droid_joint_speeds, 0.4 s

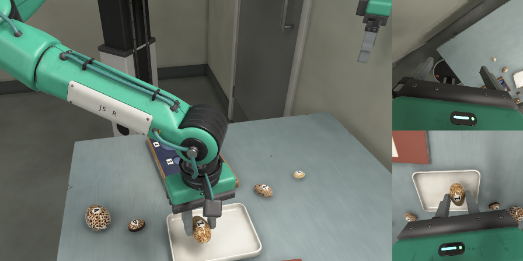R joints 17 64 -38 88 65 -71 55, 483 -536 911, 0 0 -100, -64 -77 0, 35. L joints 75 11 -82 74 -106 91 -118, 651 -14 1108, 0 0 -100, 0 -100 0, 110. Torso joints 860. Camera 682 -892 1412, -41 71 -58, 87 50 0

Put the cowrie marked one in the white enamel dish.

[-0.01, -0.06, -0.02, -0.09, -0.04, 0.05, -0.04, 0.74, 0.00, 0.00, 0.00, -0.01, 0.00, 0.00, 0.00, 0.00, 0.000]
